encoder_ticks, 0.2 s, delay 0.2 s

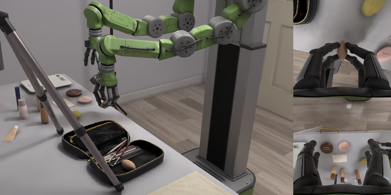R joints 6 0 73 40 118 150 22, 546 -250 906, 0 0 -100, 0 100 0, 126, tips 18 -74 147, 18 74 147, -18 74 147, -18 -74 147. L joints -27 37 23 36 143 113 -85, 607 -65 806, 5 -3 -100, 27 -96 4, 11, tips 18 14 146, 18 -13 145, -18 -13 145, -18 14 145. Torso joints 665. Camera 1298 1158 1450, -55 -74 -40, -81 59 2
2120,2053,2879,2505,3391,3757,2295,126,18,-74,147,18,74,147,-18,74,147,-18,-74,147,1746,2469,2307,2460,3674,3334,1080,11,18,14,146,18,-13,145,-18,-13,145,-18,14,145,665

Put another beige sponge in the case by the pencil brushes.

2120,2053,2879,2505,3391,3757,2295,126,18,-74,147,18,74,147,-18,74,147,-18,-74,147,1756,2456,2354,2465,3641,3395,1037,0,18,11,145,18,-10,144,-18,-10,144,-18,10,144,665
